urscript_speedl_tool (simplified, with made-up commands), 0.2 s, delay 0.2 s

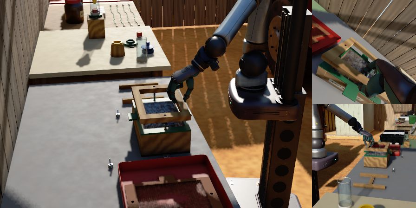R 87 719 1522, -10 99 -1, -98 -10 -18, 20, tips 16 30 124, 23 65 126, 6 65 125, -10 43 56, -22 42 51. Base. Camera 870, 0 44 90, 100 0 0

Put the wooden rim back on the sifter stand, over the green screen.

speedl(in_tool([0.002, -0.004, 0.024, 0.00, 0.00, 0.00]), a=5)
rq_move(241)
set_thumb([0.000, 0.000, 0.000])
set_index([0.000, 0.000, 0.000])
set_middle([0.000, 0.000, 0.000])
set_ring([0.000, 0.000, 0.000])
set_little([0.000, 0.000, 0.000])
set_base([0.000, 0.000, 0.00])
